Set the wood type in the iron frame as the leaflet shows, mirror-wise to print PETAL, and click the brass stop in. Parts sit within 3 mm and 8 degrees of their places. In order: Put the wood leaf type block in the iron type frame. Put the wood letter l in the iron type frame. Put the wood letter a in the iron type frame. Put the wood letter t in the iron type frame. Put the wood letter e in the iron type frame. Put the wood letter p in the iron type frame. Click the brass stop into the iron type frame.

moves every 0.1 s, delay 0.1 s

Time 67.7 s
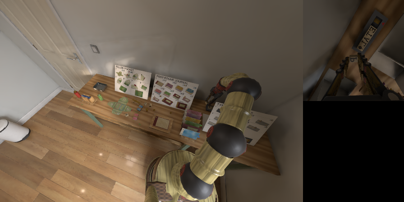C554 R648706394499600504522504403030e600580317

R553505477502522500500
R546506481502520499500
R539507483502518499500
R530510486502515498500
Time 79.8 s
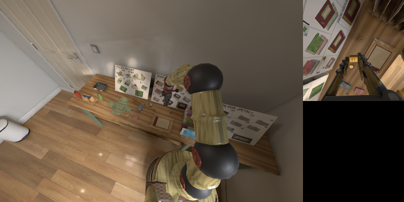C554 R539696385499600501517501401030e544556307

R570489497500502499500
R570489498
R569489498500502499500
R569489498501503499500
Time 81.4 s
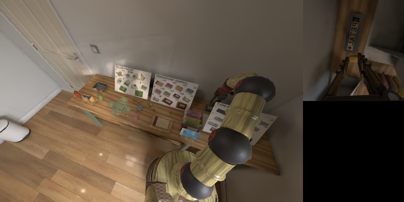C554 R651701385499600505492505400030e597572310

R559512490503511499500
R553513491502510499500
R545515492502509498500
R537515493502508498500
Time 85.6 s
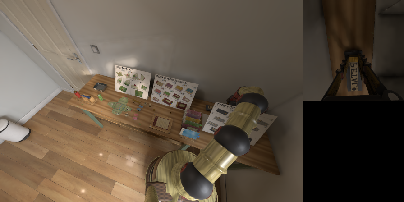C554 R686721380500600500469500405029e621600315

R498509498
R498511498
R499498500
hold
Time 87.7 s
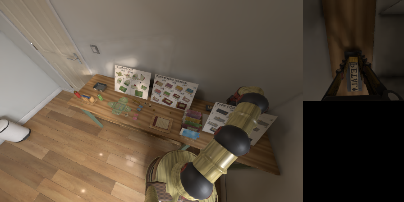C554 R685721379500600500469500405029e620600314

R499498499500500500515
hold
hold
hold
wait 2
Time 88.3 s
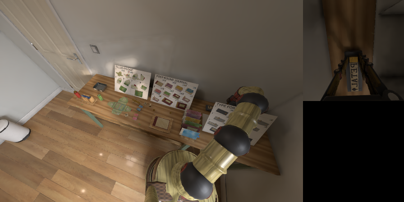C554 R685721380500600500469500405041e620600314

hold
hold
R498490498501500500526
R497480497
R495468495
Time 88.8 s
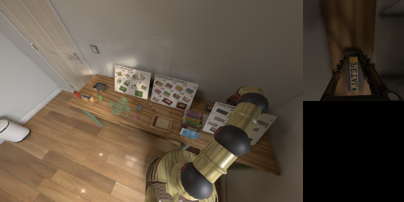C554 R685720379500600500469500405045e620599314

R494461494
R494459494
R495463494
R495470494
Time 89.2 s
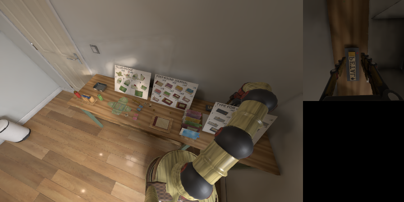C554 R683706378500600501469501405056e617588310

R496474495
R496480496
R497486497
R498492498
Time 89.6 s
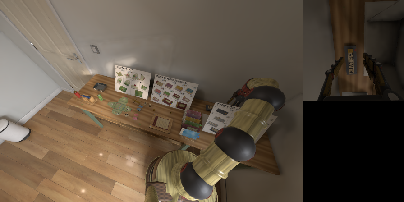C554 R682696376500600501469501405071e614581308

hold
hold
hold
hold
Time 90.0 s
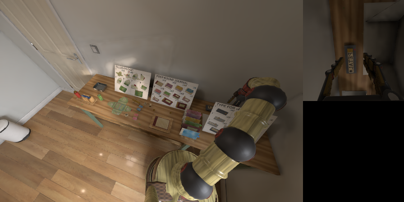C554 R682694376500600500469500405071e614581307

hold
hold
hold
hold
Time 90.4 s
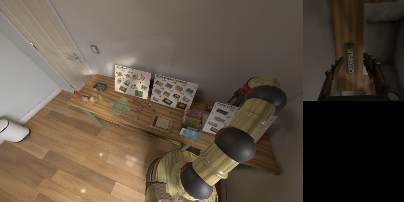C554 R682694376500600500469500405071e614581307

hold
hold
hold
hold
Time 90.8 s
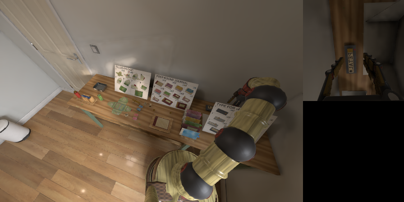C554 R682694376500600500469500405071e614581307

done
